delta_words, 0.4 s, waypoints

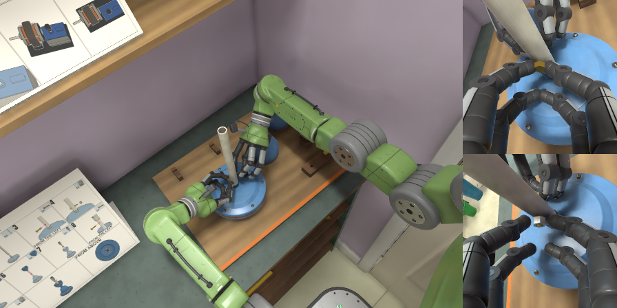R -67 819 495, -38 59 -71, -52 50 69, 18, tips 18 -17 146, 18 17 146, -18 13 145, -18 -12 145. L -124 825 464, 52 51 68, 54 42 -73, 6, tips 19 10 146, 18 -12 146, -18 -4 145, -18 5 144. Base. Camera 1786, -10 82 57, 99 12 0

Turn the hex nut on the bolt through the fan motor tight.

R left 3 down 2 away 4 tipaway 28 tipleft 22 open 4t500498500i500502500m500506502r500493502 L right 5 near 6 tipnear 24 tipright 18 close 6t500471483i501542470m500536473r500464474 B500500500
